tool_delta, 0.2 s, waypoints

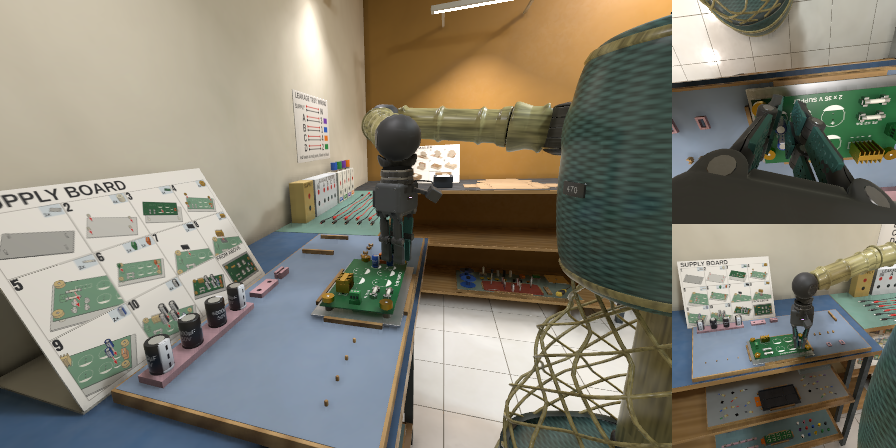R 115 222 624, -1 100 1, -65 0 -76, 15. Base. Camera 300, -1 24 97, 100 5 0

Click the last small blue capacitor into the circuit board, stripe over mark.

R500500509500501500485 B500500500
